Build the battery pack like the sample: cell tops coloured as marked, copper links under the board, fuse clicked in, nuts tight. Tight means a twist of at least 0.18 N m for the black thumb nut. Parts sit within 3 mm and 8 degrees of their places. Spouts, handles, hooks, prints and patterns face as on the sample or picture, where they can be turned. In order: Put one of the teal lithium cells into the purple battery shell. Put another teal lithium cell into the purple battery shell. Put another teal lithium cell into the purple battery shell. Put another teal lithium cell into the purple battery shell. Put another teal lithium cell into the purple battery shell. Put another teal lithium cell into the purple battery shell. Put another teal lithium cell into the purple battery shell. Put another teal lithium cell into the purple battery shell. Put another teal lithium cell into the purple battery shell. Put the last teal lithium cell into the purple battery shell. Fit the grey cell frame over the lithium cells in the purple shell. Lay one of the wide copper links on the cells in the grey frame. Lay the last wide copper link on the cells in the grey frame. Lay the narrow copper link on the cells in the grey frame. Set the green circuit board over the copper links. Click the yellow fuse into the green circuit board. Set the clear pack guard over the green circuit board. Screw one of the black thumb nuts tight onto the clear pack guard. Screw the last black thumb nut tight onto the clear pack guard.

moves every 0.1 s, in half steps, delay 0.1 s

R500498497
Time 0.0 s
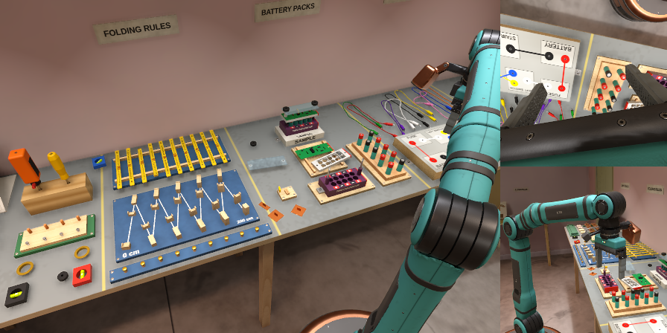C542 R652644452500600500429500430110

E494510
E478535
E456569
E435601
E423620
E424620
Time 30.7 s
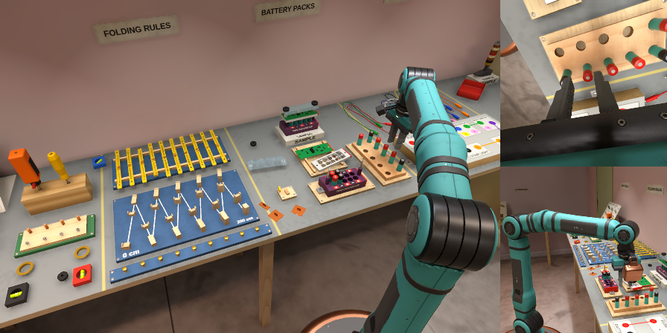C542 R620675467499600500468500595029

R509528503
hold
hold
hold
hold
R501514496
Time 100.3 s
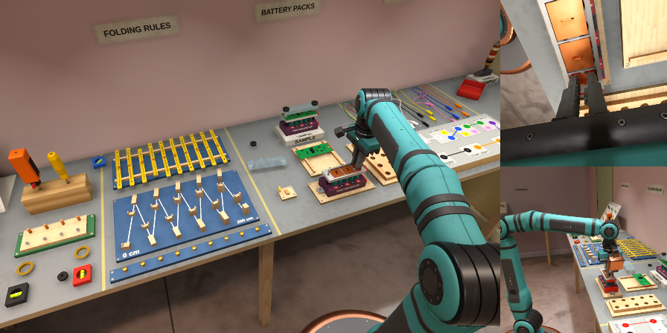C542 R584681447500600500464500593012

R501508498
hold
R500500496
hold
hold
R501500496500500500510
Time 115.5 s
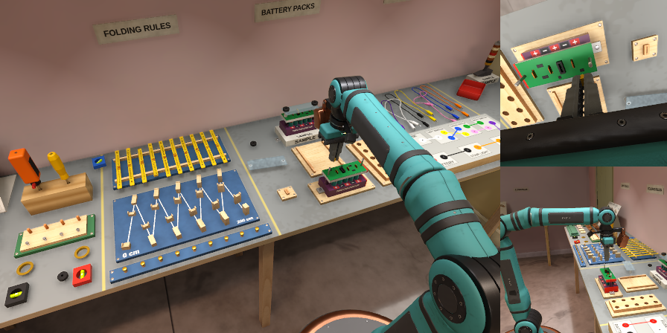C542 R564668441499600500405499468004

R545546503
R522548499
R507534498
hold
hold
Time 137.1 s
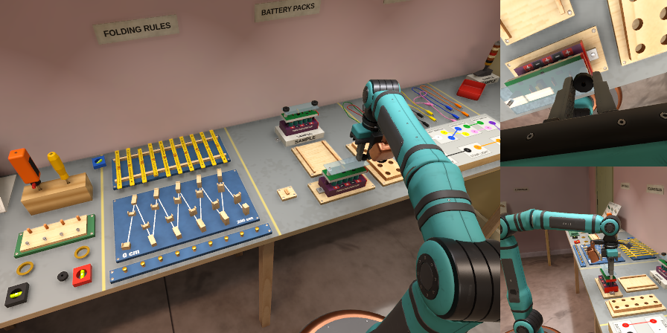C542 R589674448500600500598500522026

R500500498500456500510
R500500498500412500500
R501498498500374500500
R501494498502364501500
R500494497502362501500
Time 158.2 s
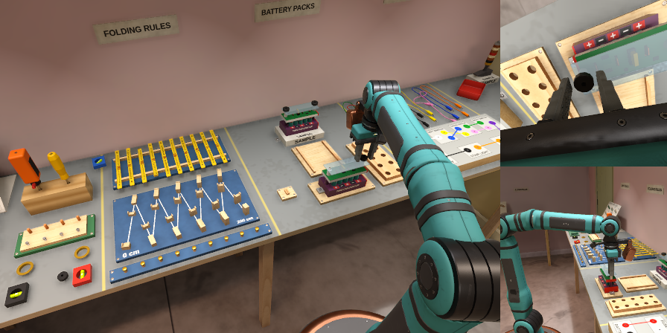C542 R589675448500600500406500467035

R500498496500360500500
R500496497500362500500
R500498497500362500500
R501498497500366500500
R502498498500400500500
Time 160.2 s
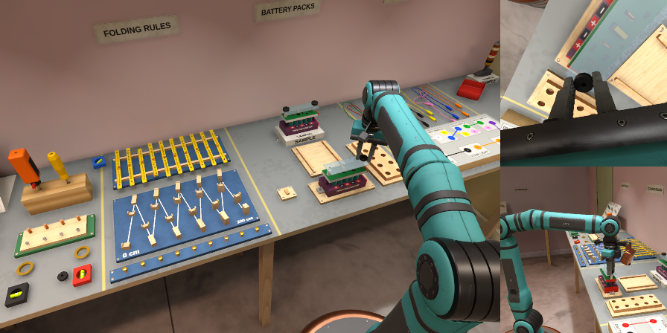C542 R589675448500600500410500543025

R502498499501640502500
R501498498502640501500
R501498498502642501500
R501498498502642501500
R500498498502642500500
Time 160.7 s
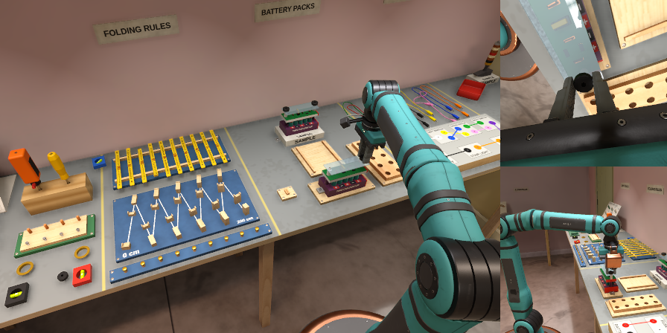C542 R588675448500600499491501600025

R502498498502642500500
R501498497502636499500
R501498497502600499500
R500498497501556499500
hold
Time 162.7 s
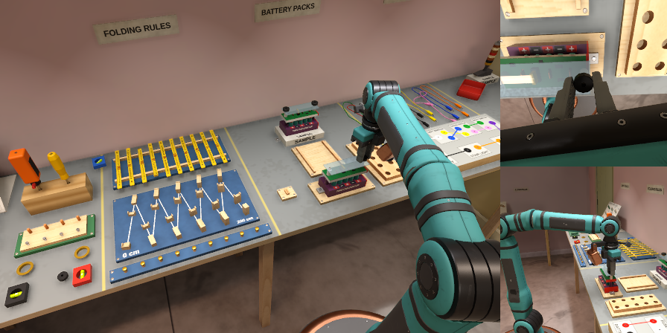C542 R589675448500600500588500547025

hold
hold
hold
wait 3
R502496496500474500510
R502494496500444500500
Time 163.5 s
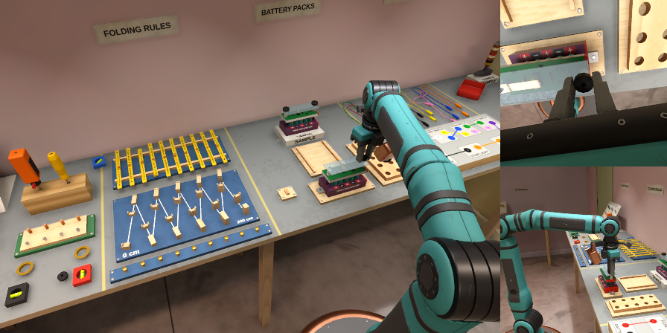C542 R589675448500600500591500542025

R502494496500420500500
R499496497500416500500
R500498497500440500500
R500498497500474500481
R500498497500530500500
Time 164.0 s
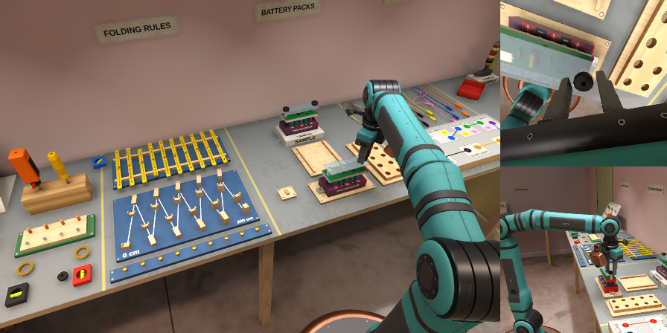C542 R589675448500600500560500580035

R500498497500576500500
R500498497502608499500
R500498497501614499500
R501498498500584500500
R501498498500548500500
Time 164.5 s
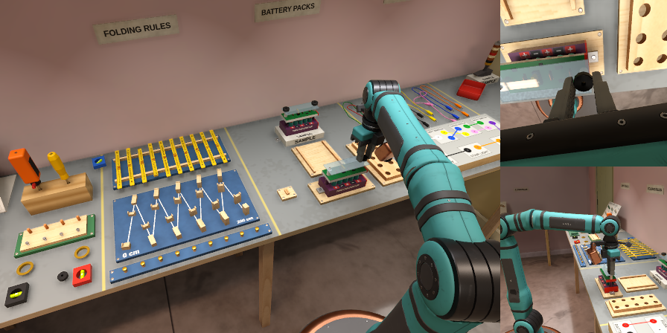C542 R589675448500600500593500538025

hold
R501498498
hold
R501498498502506501510
hold
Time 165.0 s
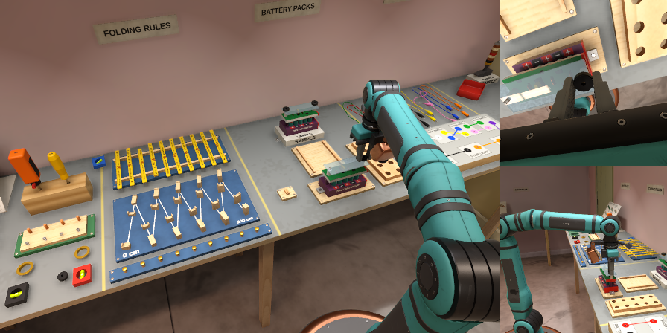C542 R589675448500600500596500527025

hold
R501498498500504500500
R501494498
R501480498
R495464495500500500500
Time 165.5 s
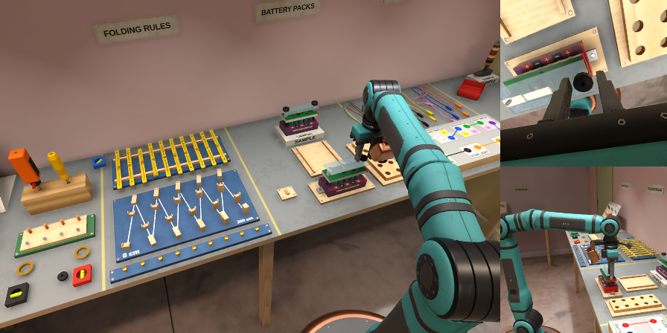C542 R589675448500600500597500525035

R475456485500496500500
R447458474500490500500
R407476460500478500500
R378492446500464500505
R358508438500444500500
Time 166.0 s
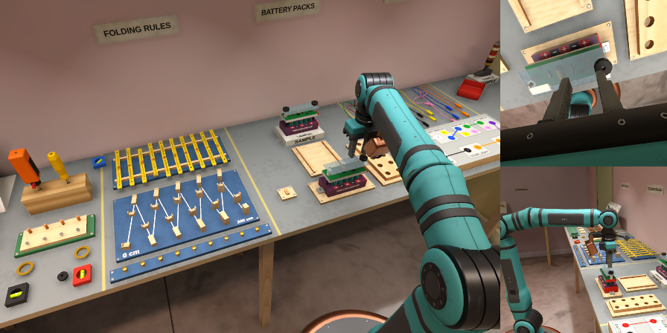C542 R579668444500600500595500531035

R351512435500428500500
R349514435501412503500
R348514435501404503500
R348514434500398503500
R349514434499398501500
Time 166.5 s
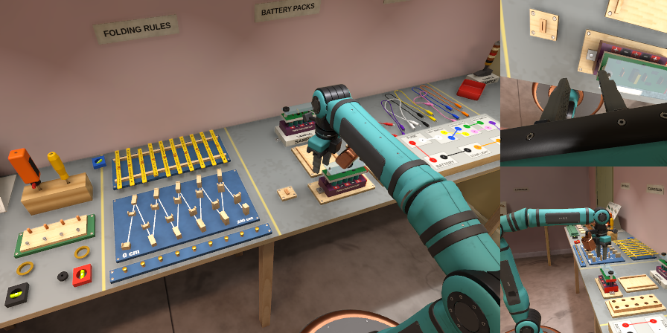C542 R548671431501600501564499577040

R349516435498396501500
R349516435498396501500
R348514435499396503500
R349514434500398502500
R349514435500398502500
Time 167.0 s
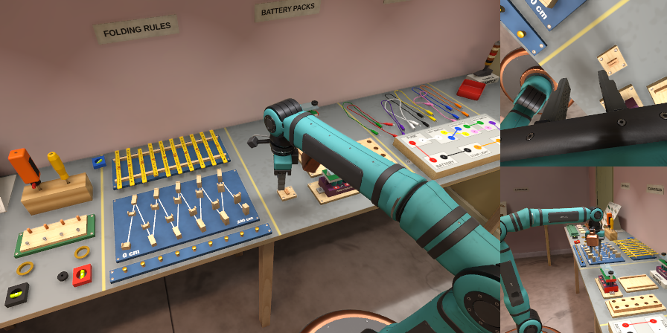C542 R516674418501600500494500600040

R347514436500398502500
R348514434498396501500
R347514435499396502500
R349514436499396502500
R349514435499398501500
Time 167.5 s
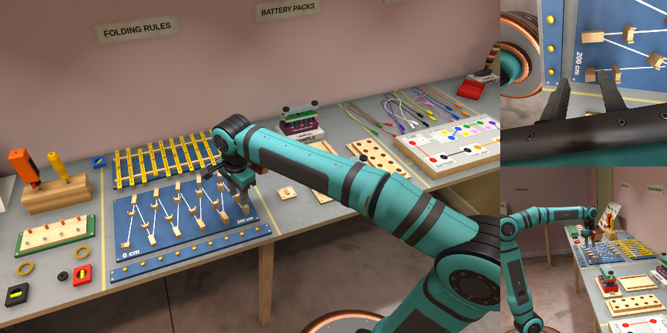C542 R484677405501600501428500570040

R350514435498398501500
R348516435498398501500
R349516436499398503500
R347516436499398502500
R348514435498396502500
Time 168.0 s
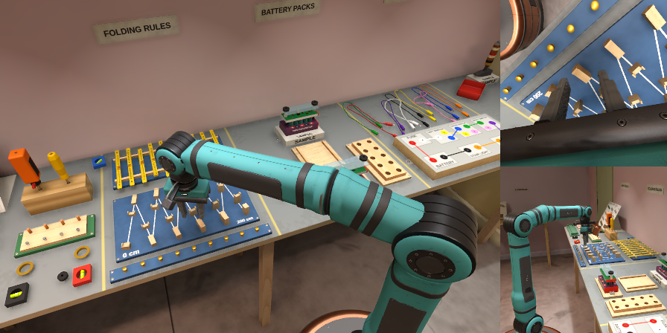C542 R453680391501600501400501503040

R349514435498396502500
R349514438498396502500
R348516437499398502500
R347516438499398502500
R348514436499398502500
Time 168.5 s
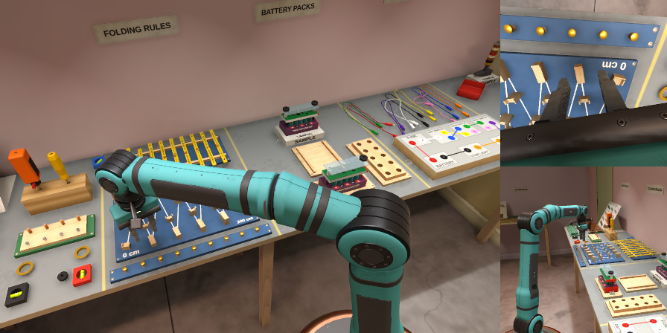C542 R421684378501600500425501434040

R349514438499402501500
R351514438498406501500
R350516439498420501500
R352516440498434501500
R362522444500454502500
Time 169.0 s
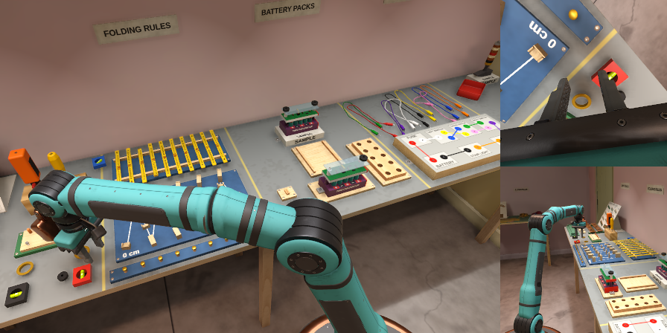C542 R389687365501600500482500402040

R382528450500470502500
R421536465
R459540481
R488530494
hold
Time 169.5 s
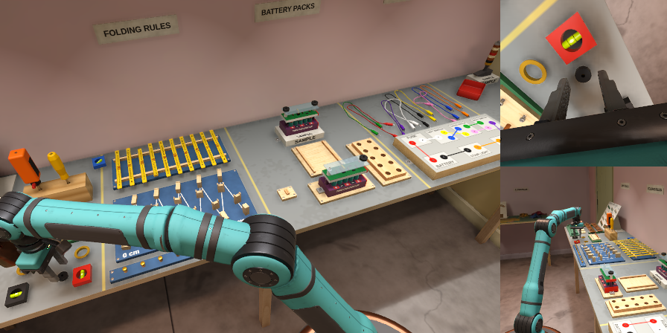C542 R369694357501600501499501400040

hold
hold
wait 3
R504496504
hold
hold
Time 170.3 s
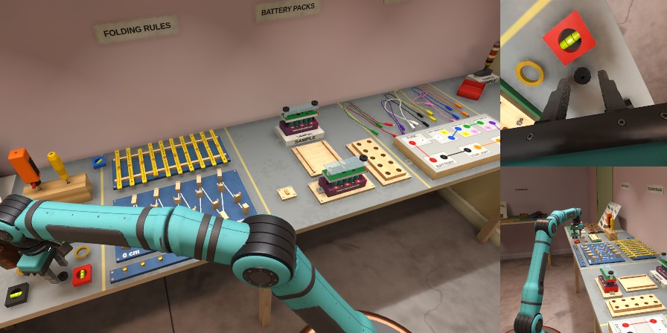C542 R369696357500600500499500400040

hold
R504498500
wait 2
R500510500
R496526500
R496536500498500500500
R498534500
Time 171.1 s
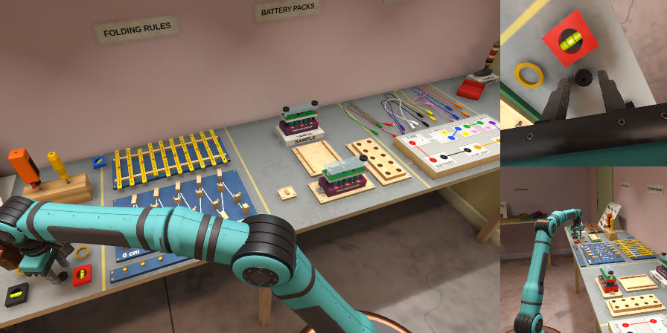C542 R369698357500600500499500400040

R502518502
R504508500500500500476
hold
hold
R502496500
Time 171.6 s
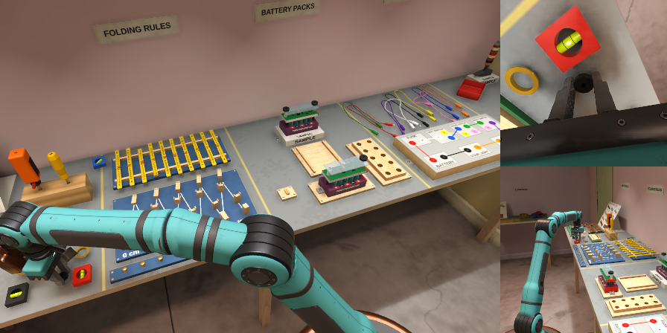C542 R369702357500600500499500400025

hold
R502482500
R504462500
R510434504
R522418508
R558424524500496500500
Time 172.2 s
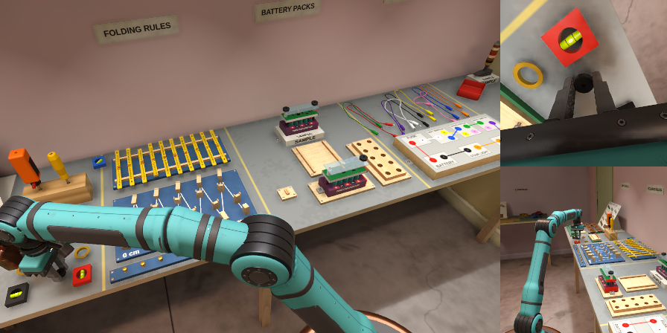C542 R369696357500600500499500400025

R598444541500490500500
R632464555500482500500
R649474562500474500500
R654478564500468500500
R654480564500464500500
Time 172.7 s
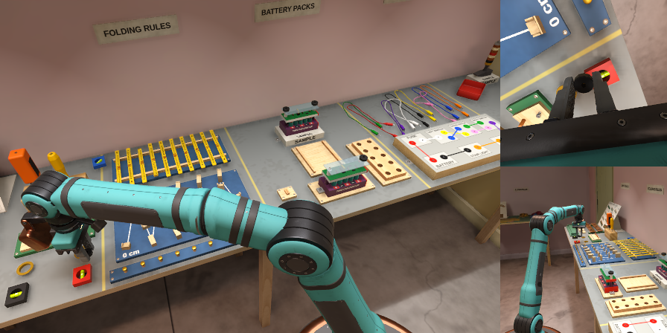C542 R391686367500600500510500401025

R653478564500462500500
R653478563502460500500
R655478564502460499500
R656478564501460498500
R655480564501460498500
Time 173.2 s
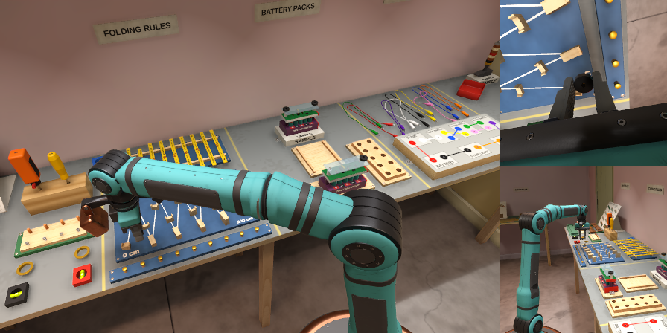C542 R423683380500600500538500407025

R654480563500460500500
R654478563500460500500
R654478566500460500500
R654478565501460498500
R653480567501460498500
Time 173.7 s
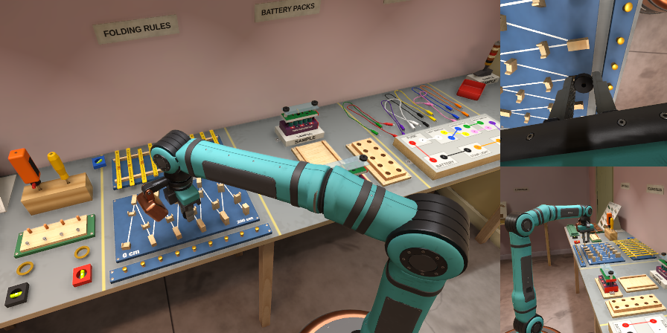C542 R455679394499600499563500422025

R654478564501460498500
R654478566501460499500
R654478565501460499500
R654480566502460499500
R654480564502460499500
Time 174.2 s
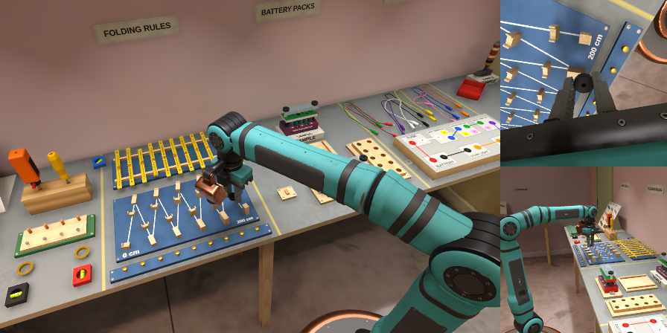C542 R487675407499600500583500444025

R654478564502460499500
R654478564501462497500
R653480565501462497500
R654480565501462497500
R654480566501462497500
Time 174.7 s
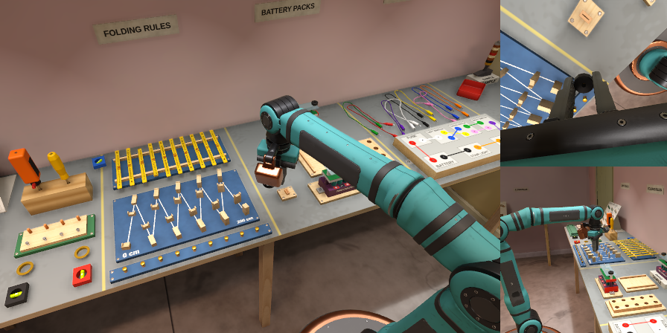C542 R519671421499600499595501470025

R655478565501466498500
R653480565502470498500
R644486561502478498500
R627494555502486498500
R592512540
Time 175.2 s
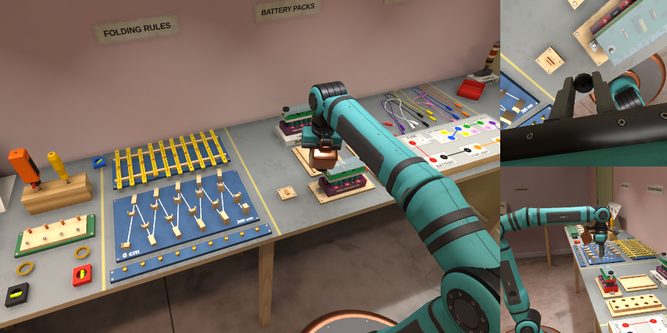C542 R550668434499600500600501493025

R554526523
R523526509
hold
R502502500
hold
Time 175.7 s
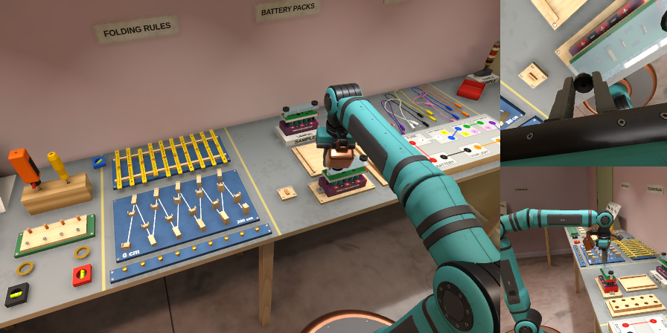C542 R560672438500600500600500494025

R500498500
hold
hold
R498498498
R498500496
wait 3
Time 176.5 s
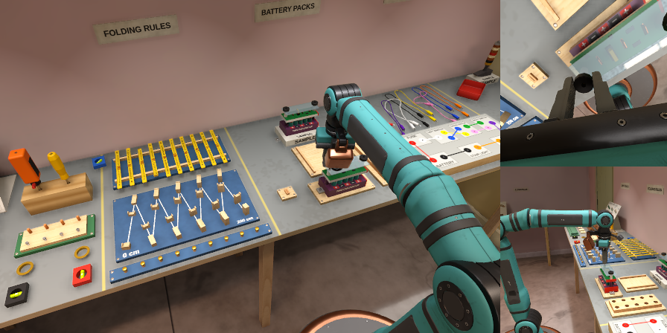C542 R559673438500600500600500494025

hold
R502500496
R502502496
R502504496
R500504496
R500506498
R500506498
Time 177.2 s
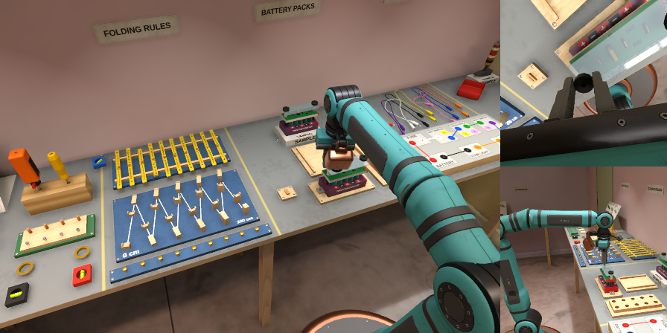C542 R559673438500600500600500494025

R502506498
R500504498
R500504498500506500500
R500504498500544500500
R502504498500588500500
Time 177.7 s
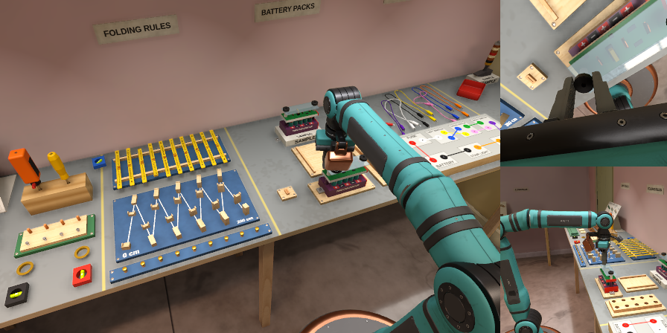C542 R559674437500600500600500493025

R502504498500622500500
R501504498500636500500
R501504497500638500500
R500504497500640500500
R500502497500640500500
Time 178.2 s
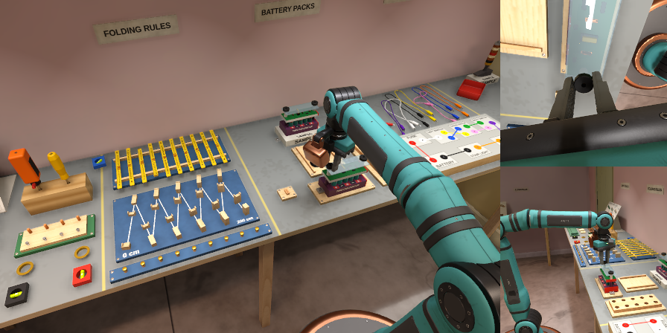C542 R560674437500600500559500419025

R501502498500640500500
R501502496500640500500
R500502496500638500500
R500502496500640500500
R499502498500640500500
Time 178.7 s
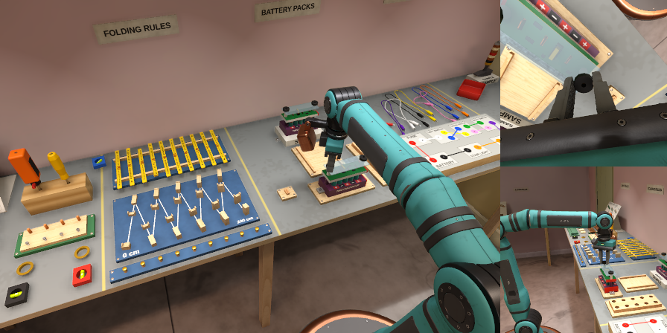C542 R560674437500600500463500407025

R499502498500640500500
R500502497500638500500
R500502497500638500500
R499502497500640500500
R499502498500640500500
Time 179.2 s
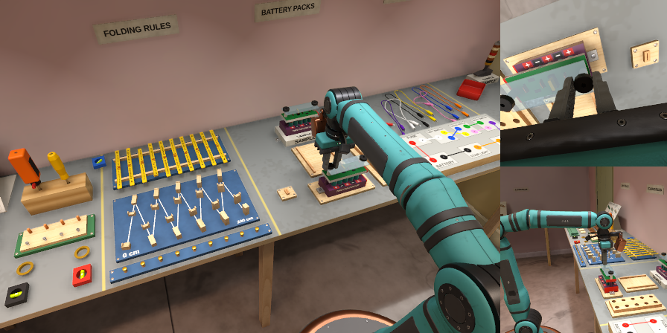C542 R559674437500600500402500481025

R498502498500640500500
R500502498500638500500
R499502498500640500500
R499502498500640500500
R499502498500640500500
